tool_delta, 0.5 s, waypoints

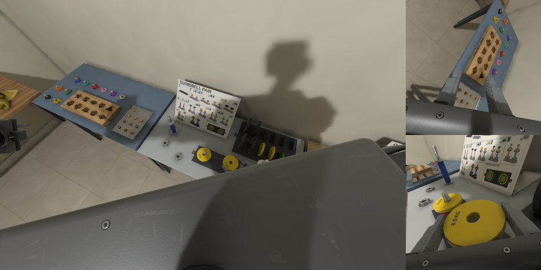R 161 777 233, -57 21 79, 81 0 59, 90. L -708 468 264, -43 71 56, 6 -60 80, 40. Base. Head -14 62. Camera 861, 0 88 47, 100 0 0

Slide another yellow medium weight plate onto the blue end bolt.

R469500506500500500490 L500500500 B500500500
